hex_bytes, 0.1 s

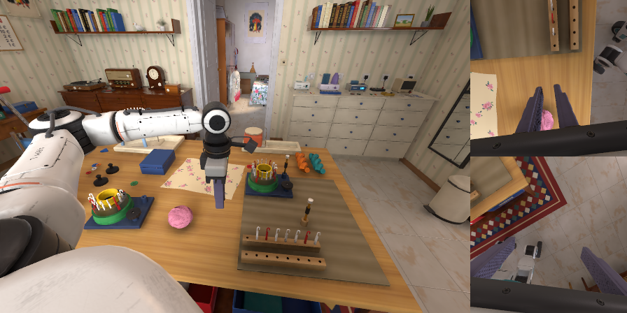R 434 189 -16, 0 100 0, 70 0 -72, 128. L -44 405 407, 0 100 0, -4 0 -100, 22. Base. Head 46 32. Camera 572, 0 52 85, 100 0 0

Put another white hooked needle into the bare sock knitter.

80080080080080080000095585B85180180083FD49800800800800800
